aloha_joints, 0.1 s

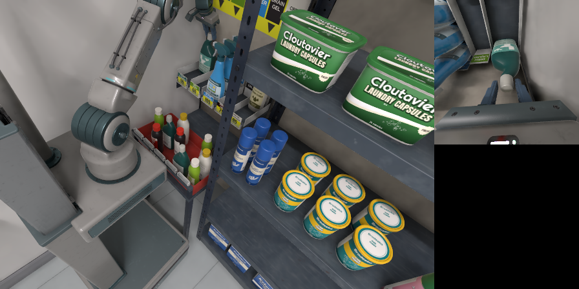R joints -17 48 7 54 -18 58 33, 766 215 517, 40 -4 -92, 9 100 -1, 37. Torso joints 598. Base. Camera -126 -469 1000, 58 34 -75, 63 -77 14
[-0.295, 0.831, 0.116, 0.950, -0.316, 1.006, 0.570, 0.34, 0.598, 0.000, 0.000, 0.000]

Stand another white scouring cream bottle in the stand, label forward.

[-0.296, 0.818, 0.120, 0.898, -0.308, 1.070, 0.552, 0.34, 0.598, 0.000, 0.000, 0.000]
